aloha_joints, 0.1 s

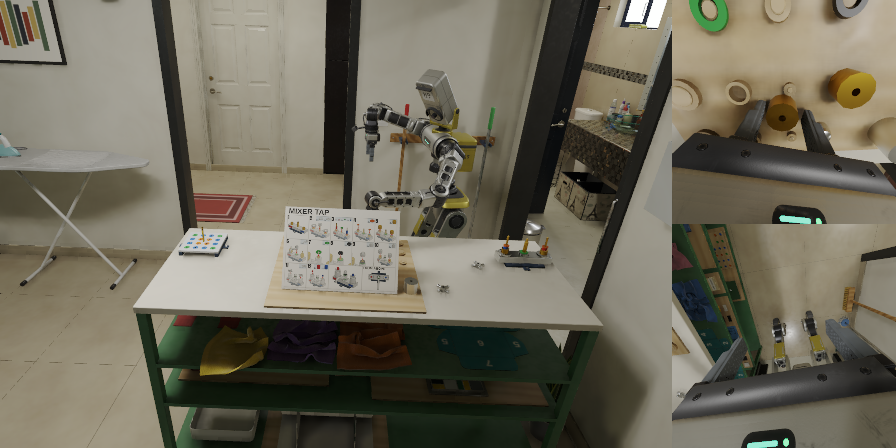R joints 108 13 -87 90 108 -97 79, 405 7 263, 0 0 -100, 0 -100 0, 110. L joints 46 59 -34 62 64 -93 60, 462 530 32, 0 0 -100, 93 -37 0, 51. Torso joints 443. Base. Camera 750 2144 927, -8 -89 -44, -100 7 3
[0.797, 1.025, -0.600, 1.079, 1.115, -1.621, 1.041, 0.46, 1.887, 0.223, -1.513, 1.567, 1.880, -1.695, 1.374, 1.00, 0.443, 0.000, 0.000, 0.000]

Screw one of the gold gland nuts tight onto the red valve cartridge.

[0.791, 1.031, -0.597, 1.090, 1.120, -1.623, 1.046, 0.29, 1.887, 0.224, -1.513, 1.568, 1.880, -1.695, 1.375, 1.00, 0.443, 0.000, 0.000, 0.000]
